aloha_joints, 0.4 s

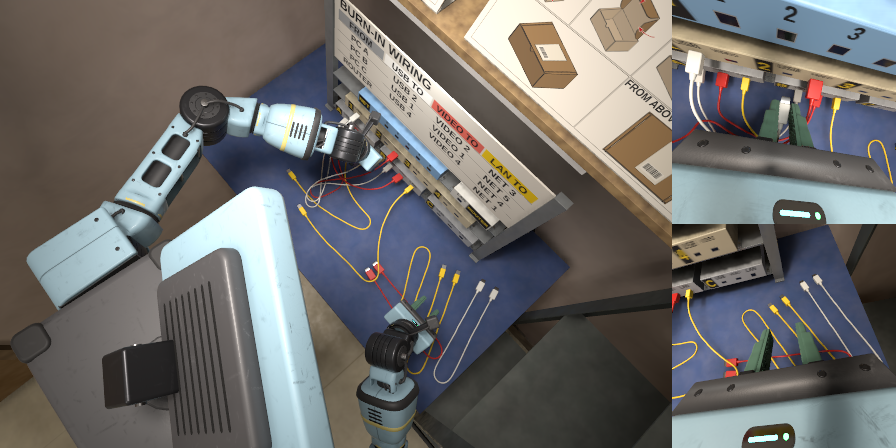R joints 24 33 -34 130 1 -83 45, 454 -203 144, 76 -1 -65, 1 -100 2, 33. L joints 96 32 -103 81 60 -56 62, 632 194 143, 51 0 -86, -1 -100 0, 15. Torso joints 501. Base. Camera 225 -119 1166, 19 21 -96, 76 -65 0
[1.677, 0.554, -1.793, 1.417, 1.047, -0.985, 1.077, 0.13, 0.425, 0.567, -0.602, 2.267, 0.016, -1.447, 0.783, 0.30, 0.501, 0.000, 0.000, 0.000]

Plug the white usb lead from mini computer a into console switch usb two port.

[1.665, 0.541, -1.791, 1.390, 1.047, -0.975, 1.067, 0.00, 0.424, 0.568, -0.602, 2.266, 0.017, -1.446, 0.783, 0.30, 0.501, 0.000, 0.000, 0.000]
